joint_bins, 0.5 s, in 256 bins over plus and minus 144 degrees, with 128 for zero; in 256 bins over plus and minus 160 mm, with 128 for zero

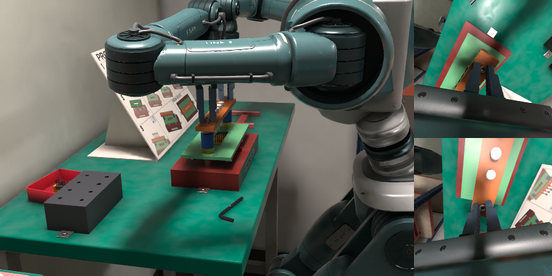R joints 97 46 -87 133 99 -92 152, 310 -137 150, 0 1 -100, 90 43 0, 12. L joints 91 27 -81 125 -84 97 -150, 309 53 151, 0 0 -100, 94 35 0, 12. Torso joints 338. Base. Camera 38 1051 456, 25 -91 -32, -97 -25 -3

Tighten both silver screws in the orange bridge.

128 128 128 128 128 128 128 63 128 128 128 128 128 128 127 50 128 128 128 128
